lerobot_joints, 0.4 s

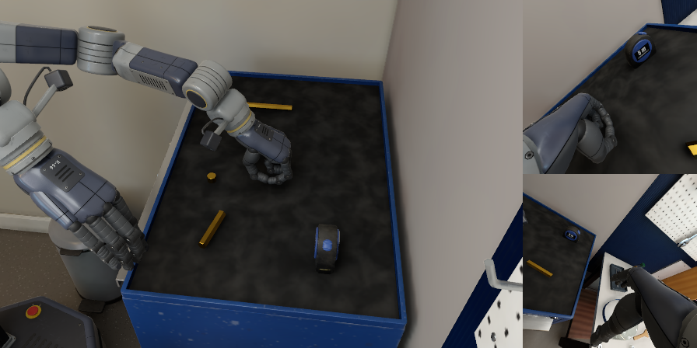R joints -51 70 31 76 -47 -98 4, 566 38 185, 0 0 -100, 100 0 0, 96, tips 15 -12 123, 21 106 124, 4 106 125, -13 107 122, -28 104 102. L joints 47 71 -72 61 48 -62 28, 667 374 13, 0 0 -100, -97 -25 0, 0, tips 17 -40 106, 19 -51 108, 6 -44 72, -10 -40 64, -21 -39 58. Torso joints 631. Camera 927 -246 691, -29 65 -70, 91 41 0
{"right_j1.pos": -51.3, "right_j2.pos": 70.0, "right_j3.pos": 31.3, "right_j4.pos": 76.4, "right_j5.pos": -47.0, "right_j6.pos": -97.5, "right_j7.pos": 4.5, "right_grip.pos": 100, "right_thumb_x.pos": 14.9, "right_thumb_y.pos": -12.0, "right_thumb_z.pos": 123.1, "right_index_x.pos": 21.1, "right_index_y.pos": 105.6, "right_index_z.pos": 124.2, "right_middle_x.pos": 3.9, "right_middle_y.pos": 106.3, "right_middle_z.pos": 125.3, "right_ring_x.pos": -12.6, "right_ring_y.pos": 106.7, "right_ring_z.pos": 121.6, "right_little_x.pos": -28.2, "right_little_y.pos": 104.3, "right_little_z.pos": 102.2, "left_j1.pos": 46.7, "left_j2.pos": 70.7, "left_j3.pos": -72.2, "left_j4.pos": 60.9, "left_j5.pos": 48.0, "left_j6.pos": -61.6, "left_j7.pos": 27.9, "left_grip.pos": 0, "left_thumb_x.pos": 17.5, "left_thumb_y.pos": -39.9, "left_thumb_z.pos": 106.1, "left_index_x.pos": 19.1, "left_index_y.pos": -51.2, "left_index_z.pos": 108.1, "left_middle_x.pos": 6.5, "left_middle_y.pos": -43.7, "left_middle_z.pos": 72.4, "left_ring_x.pos": -9.8, "left_ring_y.pos": -40.5, "left_ring_z.pos": 64.2, "left_little_x.pos": -21.4, "left_little_y.pos": -39.4, "left_little_z.pos": 58.0, "t1.pos": 631.3}

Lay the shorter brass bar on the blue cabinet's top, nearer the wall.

{"right_j1.pos": -51.3, "right_j2.pos": 70.0, "right_j3.pos": 31.3, "right_j4.pos": 76.4, "right_j5.pos": -47.0, "right_j6.pos": -97.5, "right_j7.pos": 4.5, "right_grip.pos": 100, "right_thumb_x.pos": 14.9, "right_thumb_y.pos": -12.0, "right_thumb_z.pos": 123.1, "right_index_x.pos": 21.1, "right_index_y.pos": 105.6, "right_index_z.pos": 124.2, "right_middle_x.pos": 3.9, "right_middle_y.pos": 106.3, "right_middle_z.pos": 125.3, "right_ring_x.pos": -12.6, "right_ring_y.pos": 106.7, "right_ring_z.pos": 121.6, "right_little_x.pos": -28.2, "right_little_y.pos": 104.3, "right_little_z.pos": 102.2, "left_j1.pos": 46.6, "left_j2.pos": 71.4, "left_j3.pos": -71.8, "left_j4.pos": 61.3, "left_j5.pos": 48.3, "left_j6.pos": -62.7, "left_j7.pos": 27.9, "left_grip.pos": 0, "left_thumb_x.pos": 17.6, "left_thumb_y.pos": -36.0, "left_thumb_z.pos": 106.9, "left_index_x.pos": 18.2, "left_index_y.pos": -56.2, "left_index_z.pos": 107.8, "left_middle_x.pos": 6.5, "left_middle_y.pos": -42.8, "left_middle_z.pos": 70.9, "left_ring_x.pos": -9.7, "left_ring_y.pos": -40.2, "left_ring_z.pos": 63.4, "left_little_x.pos": -21.0, "left_little_y.pos": -39.1, "left_little_z.pos": 57.4, "t1.pos": 631.3}
